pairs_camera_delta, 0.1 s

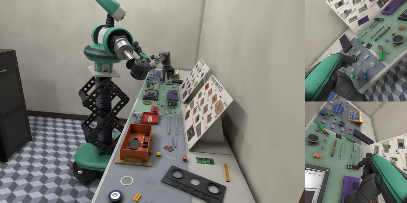R 102 -170 1568, -5 93 36, 42 -31 85, 54, tips 15 0 124, 15 94 126, 6 44 74, -10 41 66, -21 39 60. L -79 -325 1922, -6 93 37, -97 -14 21, 96, tips 15 12 123, 21 -106 124, 4 -106 125, -13 -107 122, -28 -104 102. Base. Camera 1347, 5 -93 -37

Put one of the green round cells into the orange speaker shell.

R: position x=+4 y=-2 z=+18 rotation rx=-0.2 ry=+4.2 rz=+1.7 grip=-1 thumb thumb_x=+0 thumb_y=+0 thumb_z=+1 index index_x=+0 index_y=+0 index_z=+0 middle middle_x=+0 middle_y=+0 middle_z=+0 ring ring_x=+0 ring_y=+0 ring_z=+1 little little_x=+0 little_y=+0 little_z=+0 | L: position x=+0 y=+0 z=+0 | base forward=+0 left=+0 turn_left=+0.0
